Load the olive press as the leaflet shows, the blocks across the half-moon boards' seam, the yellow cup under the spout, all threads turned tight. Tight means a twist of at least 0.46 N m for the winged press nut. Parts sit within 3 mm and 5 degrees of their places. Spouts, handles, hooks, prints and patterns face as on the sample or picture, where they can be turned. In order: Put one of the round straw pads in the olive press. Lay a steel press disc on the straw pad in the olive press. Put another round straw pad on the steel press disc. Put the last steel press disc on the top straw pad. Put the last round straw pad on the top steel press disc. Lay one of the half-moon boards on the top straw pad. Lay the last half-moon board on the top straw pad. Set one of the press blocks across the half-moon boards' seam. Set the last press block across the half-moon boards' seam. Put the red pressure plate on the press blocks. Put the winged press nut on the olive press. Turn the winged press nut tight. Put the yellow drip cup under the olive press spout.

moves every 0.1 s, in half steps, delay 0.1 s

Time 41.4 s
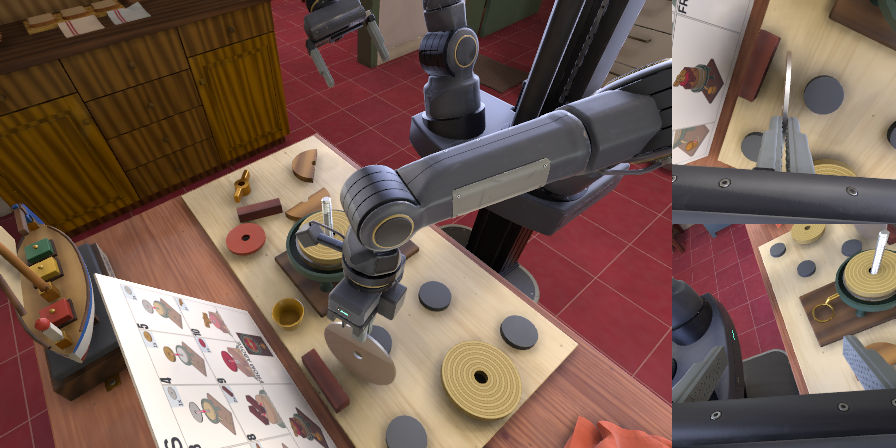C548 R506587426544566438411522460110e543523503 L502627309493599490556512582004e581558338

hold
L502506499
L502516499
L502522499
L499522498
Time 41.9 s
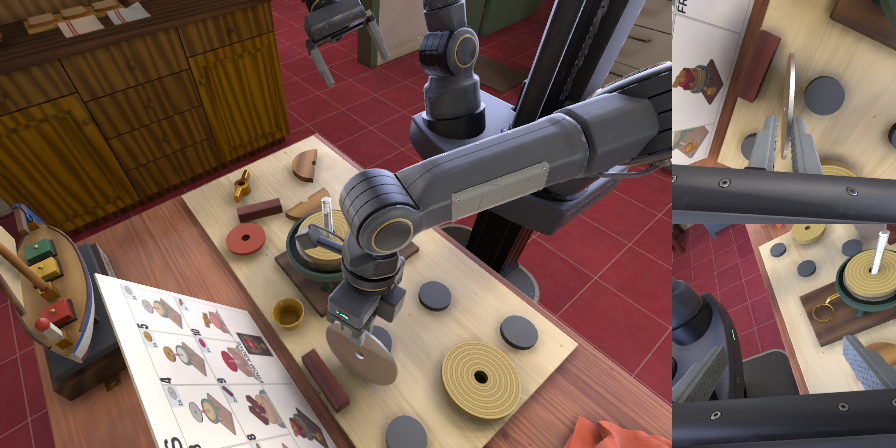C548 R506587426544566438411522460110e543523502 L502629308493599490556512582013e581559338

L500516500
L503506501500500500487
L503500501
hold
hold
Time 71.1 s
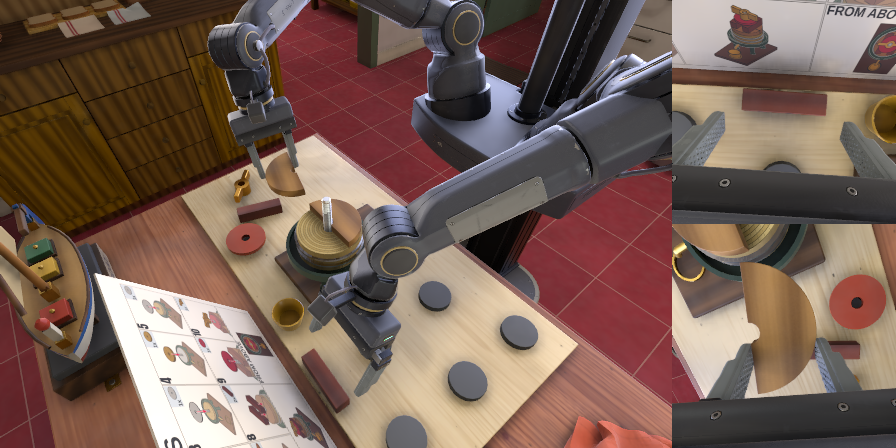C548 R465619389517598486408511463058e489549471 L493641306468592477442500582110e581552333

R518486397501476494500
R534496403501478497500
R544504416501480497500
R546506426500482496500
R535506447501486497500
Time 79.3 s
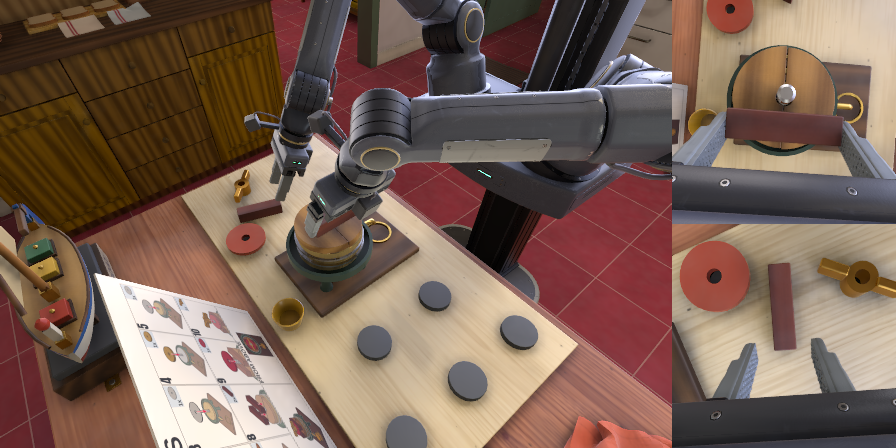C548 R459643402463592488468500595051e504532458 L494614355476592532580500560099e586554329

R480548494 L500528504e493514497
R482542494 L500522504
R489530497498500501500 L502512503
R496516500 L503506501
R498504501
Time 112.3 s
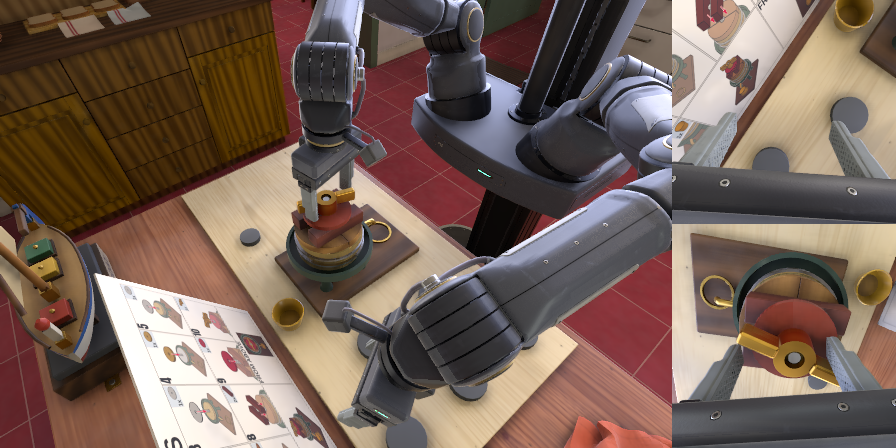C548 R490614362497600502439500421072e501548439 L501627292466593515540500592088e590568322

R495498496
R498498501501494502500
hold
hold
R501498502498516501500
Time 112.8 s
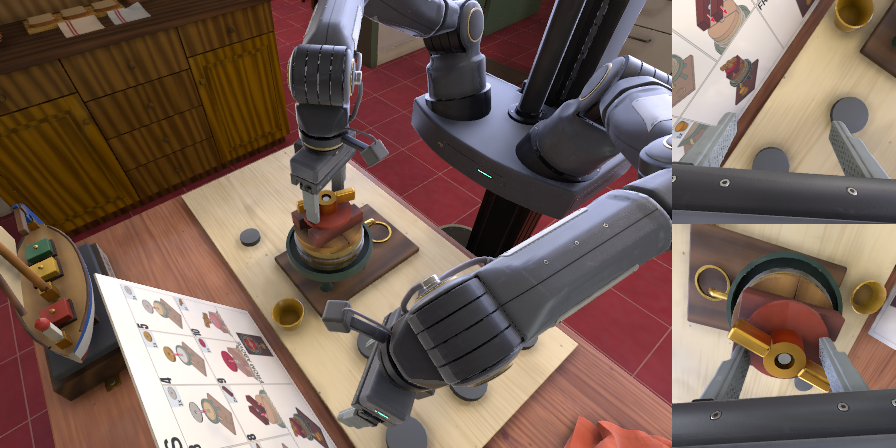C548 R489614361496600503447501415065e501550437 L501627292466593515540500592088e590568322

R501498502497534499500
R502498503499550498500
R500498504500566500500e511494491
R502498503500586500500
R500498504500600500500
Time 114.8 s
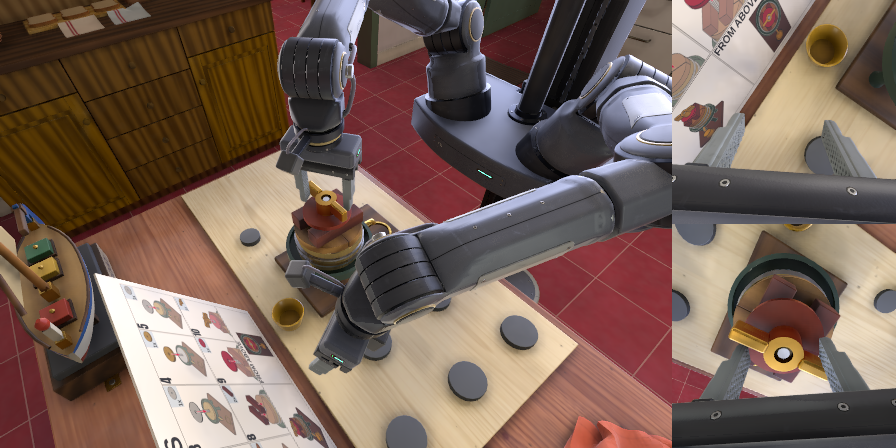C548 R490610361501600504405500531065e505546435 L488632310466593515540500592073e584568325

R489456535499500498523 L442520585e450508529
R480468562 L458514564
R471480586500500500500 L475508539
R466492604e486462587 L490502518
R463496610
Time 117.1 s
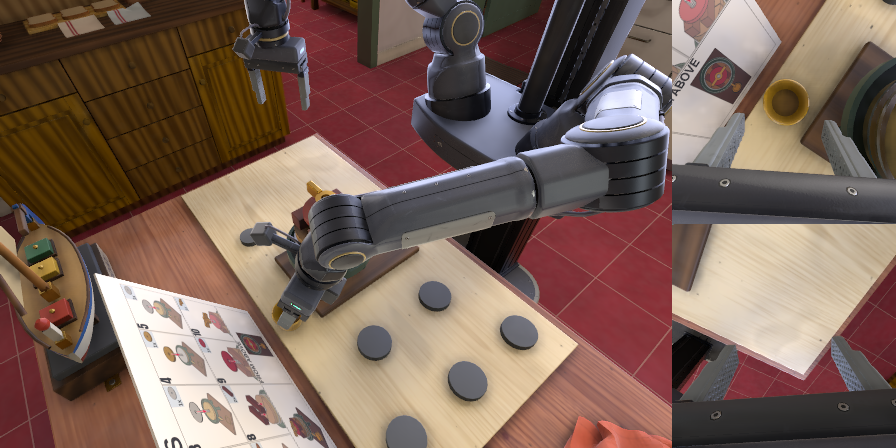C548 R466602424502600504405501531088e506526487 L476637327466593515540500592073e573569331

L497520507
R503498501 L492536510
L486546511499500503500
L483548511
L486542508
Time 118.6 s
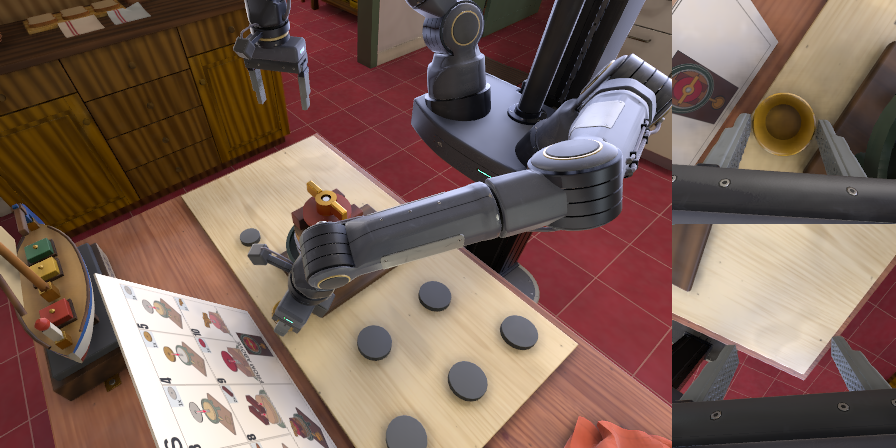C548 R466602424502600504405501531088e506526487 L471651330465593515540500592057e568578333

hold
hold
L503498501500500500496
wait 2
L501492502
L501480502
L503458501
L503434501500498500500
L503410501
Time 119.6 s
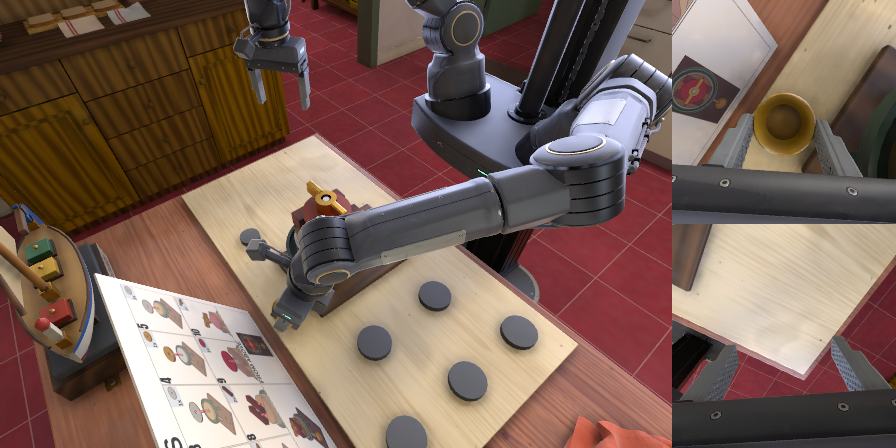C548 R466602424502600504405501531088e506526487 L471647330465593515540500592057e568576333

L503394501500496500500
L503378501500494500500
L501374502500494500500
L503376501500496500500
L506380506500496500500
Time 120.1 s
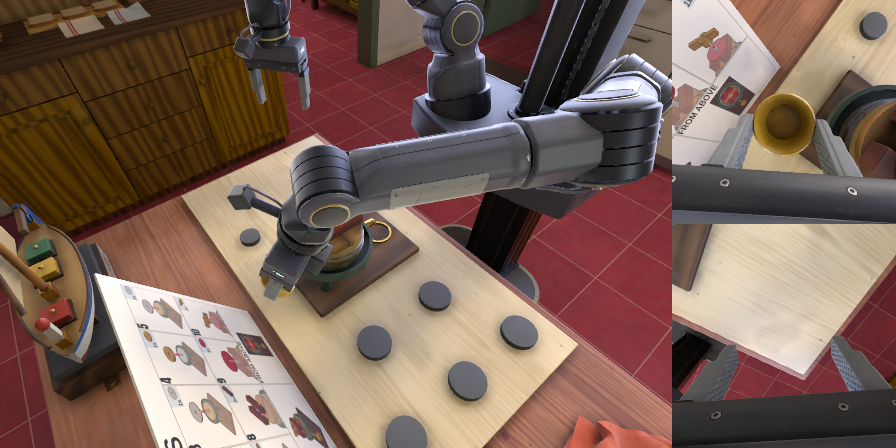C548 R467602424502600504405501531088e506526487 L472619330465593513536500593057e570562336

L519398519500494500500e512444519
L534420535500494500500
L557454557500494500500
L574480574500494500500
L586494585500494500500
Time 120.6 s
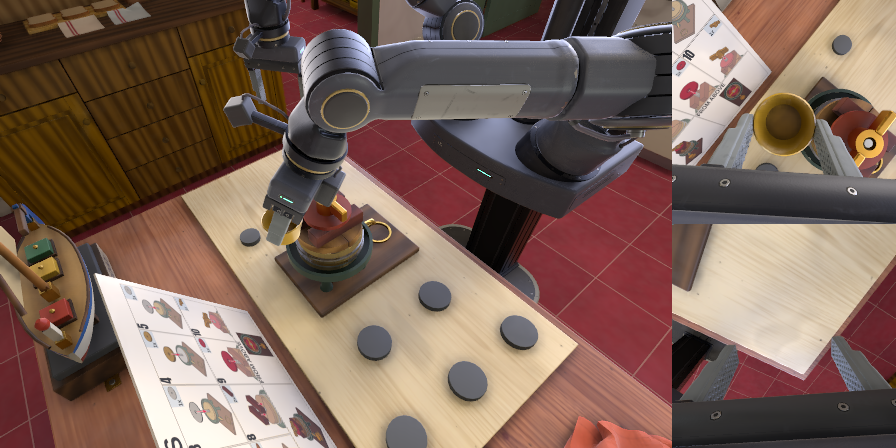C548 R466602424502600504405501531088e506526487 L478596337464593511531500595057e577547338

L588498591502496499500
L587498590502496499500
L587500590502494499500
L588500591
L584498589500496500500
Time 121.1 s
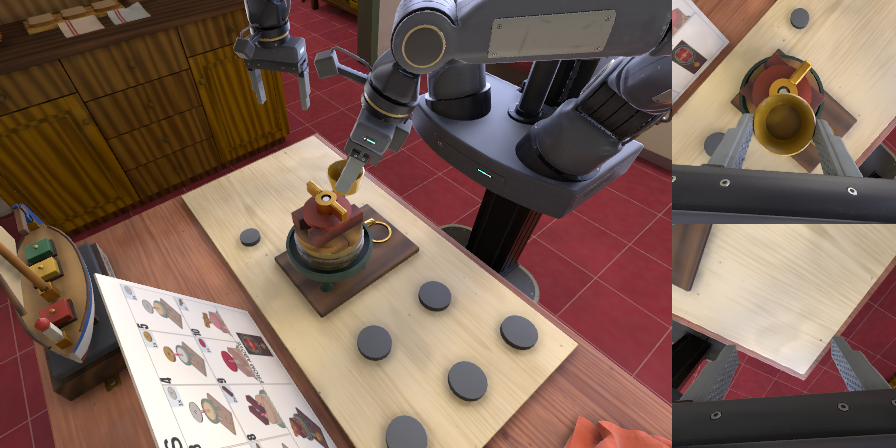C548 R466602424502600504405501531088e506526487 L501595361463593509526500597057e599531340

L585498591500494500500
L584502589502494499500
L572520573502496499500
L554538556502496499500
L533562534500496500500
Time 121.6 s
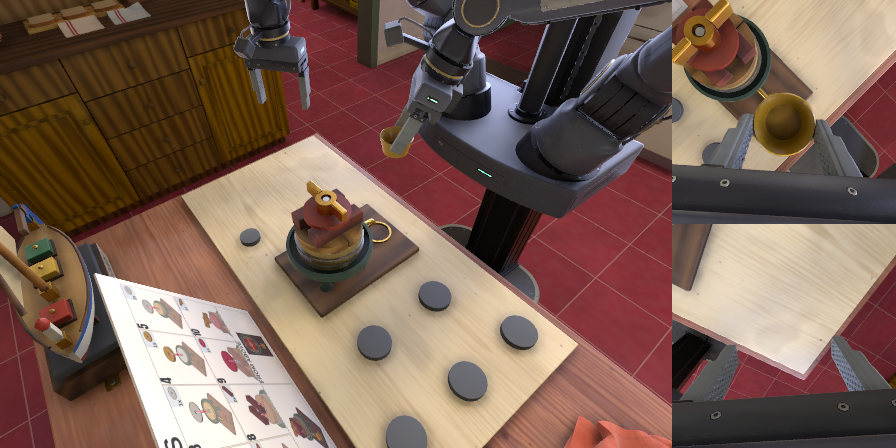C548 R467602424502600503405501531088e506526487 L522597384463593508521500598057e613519351

L515582517500496500500
L506594506500496500500
L503596501501496502500
L503598501501496502500
L503598501500496500500
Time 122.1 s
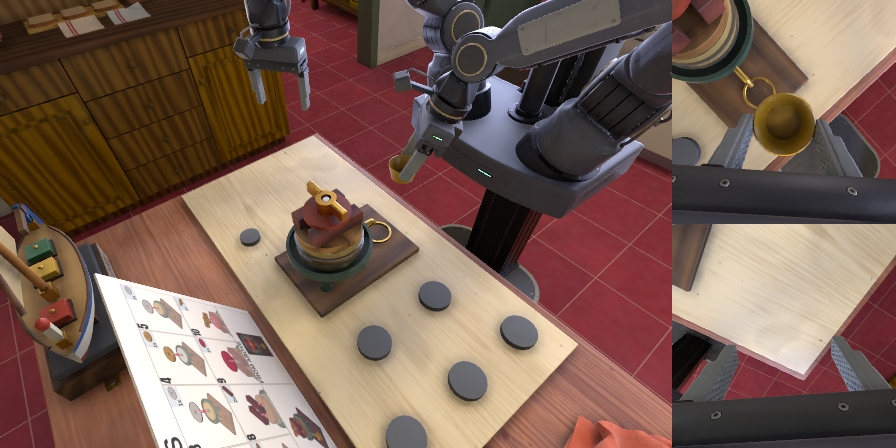C548 R466602424502600504405501531088e506526487 L526619388463593506517500599057e604521350

L503592501500496500500
L502582499500496500500
L502558499498496501500
L503534501
L501514502
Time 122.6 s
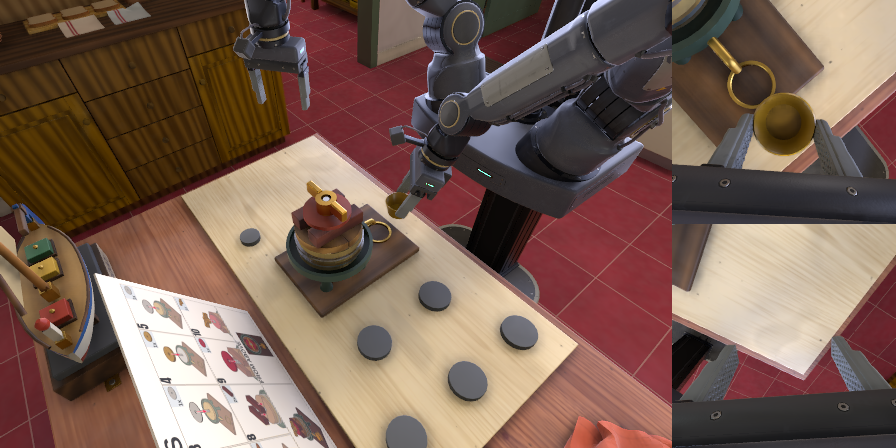C548 R466602424502600504405501531088e506526487 L526642388463593505513500599057e586528350

hold
hold
hold
hold
L501502497
L497504495
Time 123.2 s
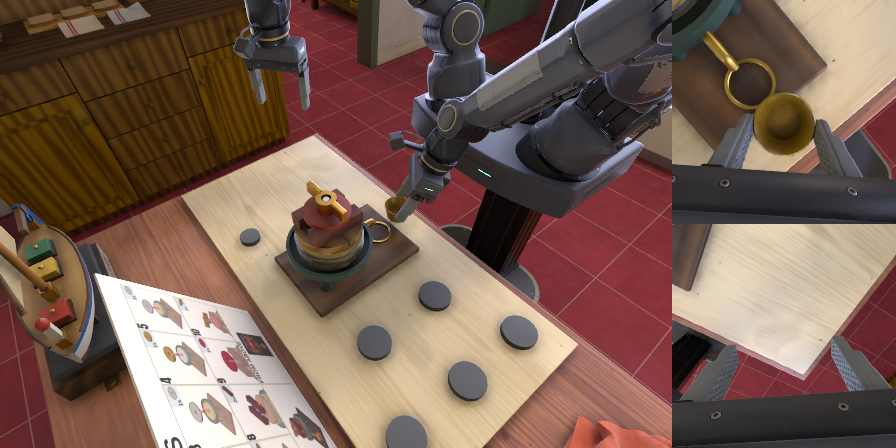C548 R466602424502600503405501531088e506526487 L526644388462592505513500599057e584530350

L492506491501500502500
L487508487
L479506482
L475500478
L471498476
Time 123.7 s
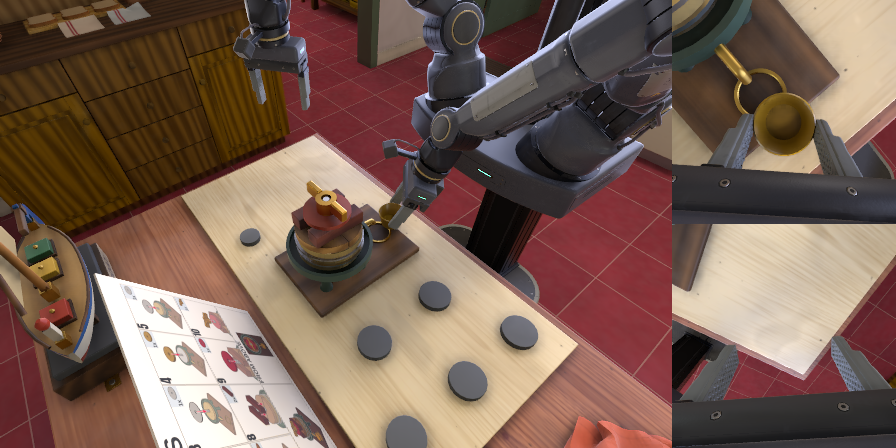C548 R466602424502600503405501531088e506526487 L522646384462592505513500599057e583532348

L471498476
L476498480
L484500489
L492502495
L499506498
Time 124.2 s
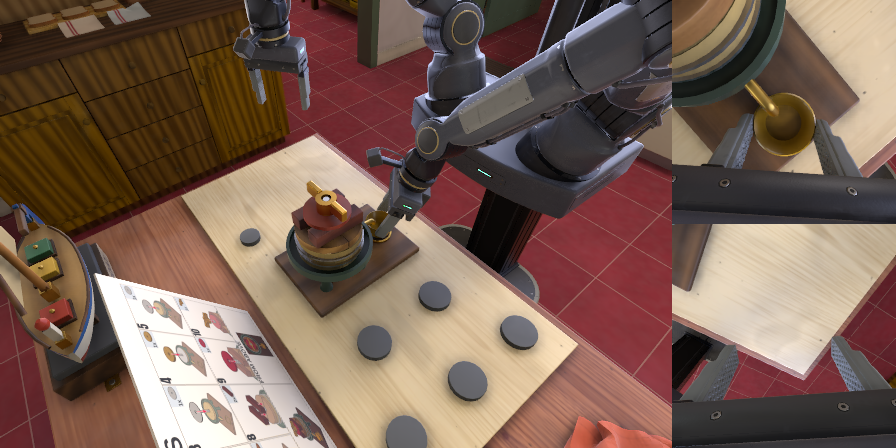C548 R466602424502600503405501531088e506526487 L515646379462592505513500599057e582534346

L502506499
L503506501500500500521
hold
L501500502
hold
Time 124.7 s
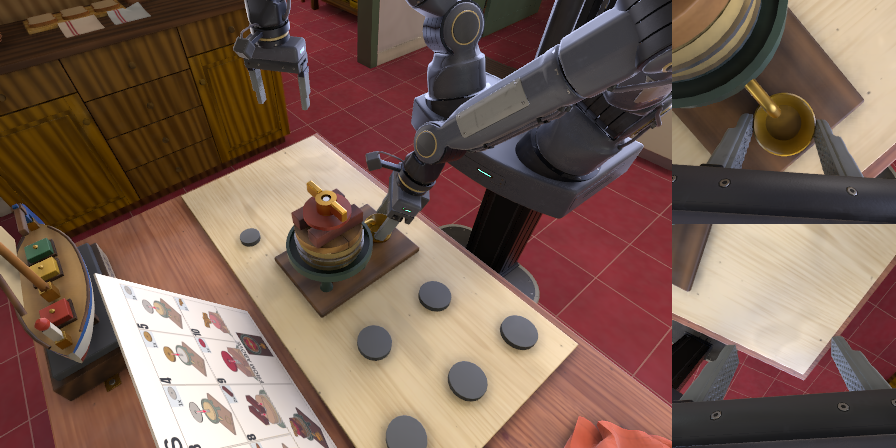C548 R466602424502600503405501531088e506526487 L515647379462592505513500599065e581535346

hold
hold
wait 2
L506490499
L511480498
L520462497
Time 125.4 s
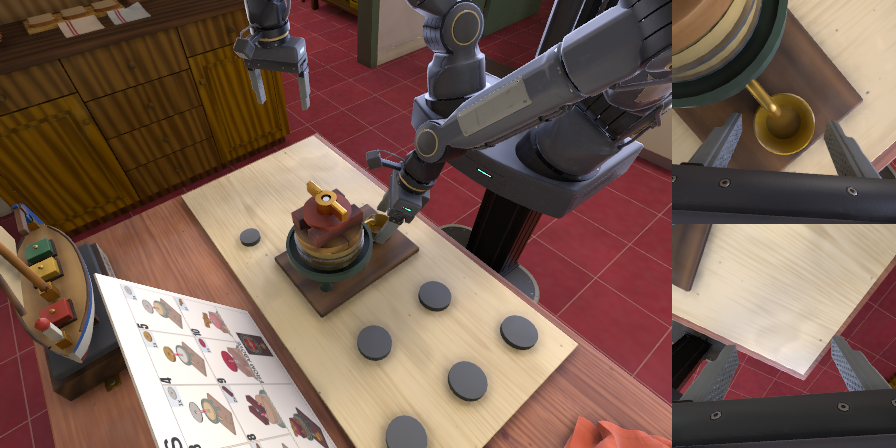C548 R466602424502600503405501531088e506526487 L515646379462592505513500599078e581535346

L531448493500500500510
L550440483
L567442472
L579446460
L581454459
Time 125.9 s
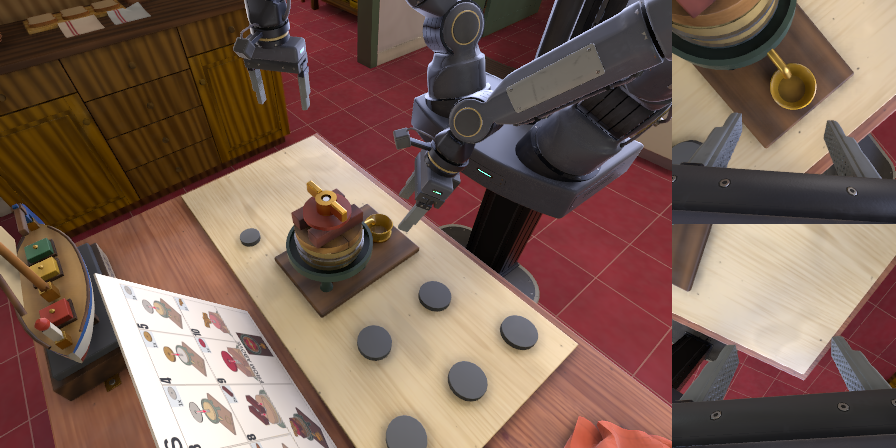C548 R467602424502600503405501531088e506526487 L528632374461592505513500599083e599525346

L564466467
L539480480
L518492491500500500500
L508498497
hold
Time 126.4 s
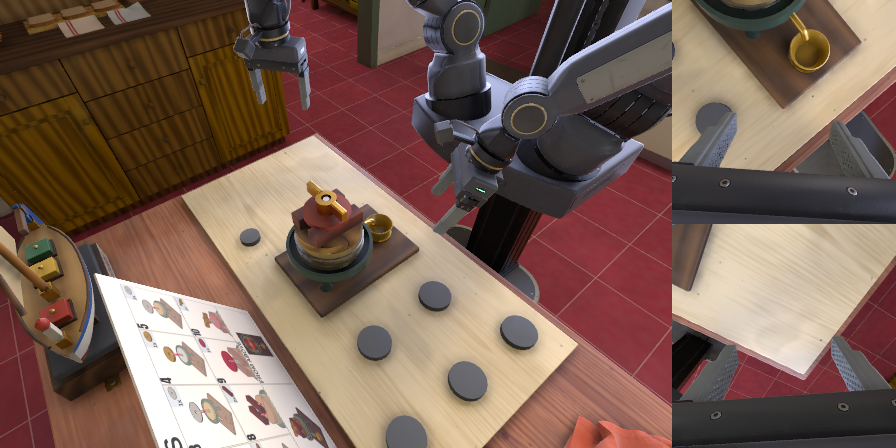C548 R466602424502600504405501531088e506526487 L539626368461592505513500599088e618520349

hold
hold
hold
hold
hold
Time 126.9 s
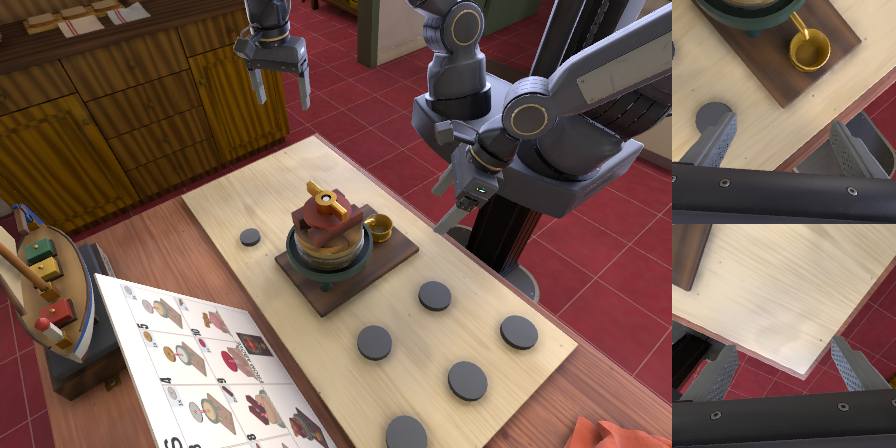C548 R466602424502600504405501531088e506526487 L540626368462592505513500599088e619520349

hold
hold
hold
hold
hold
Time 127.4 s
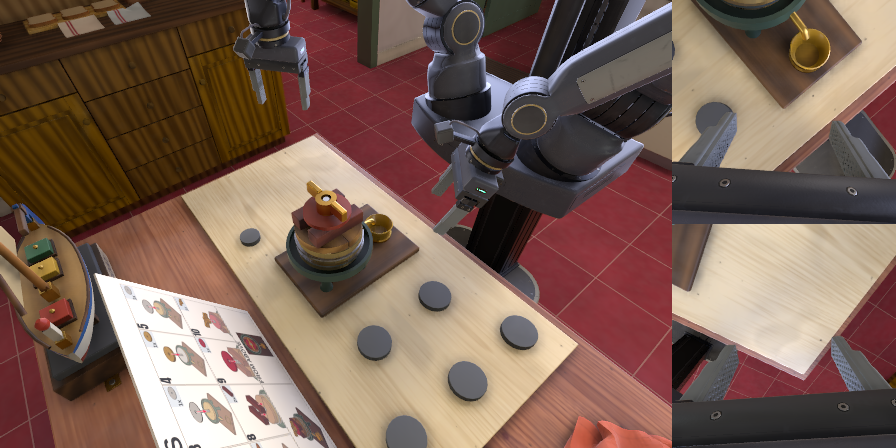C548 R466602424502600504405501531088e506526487 L540626368462592505513500599088e619520349

done
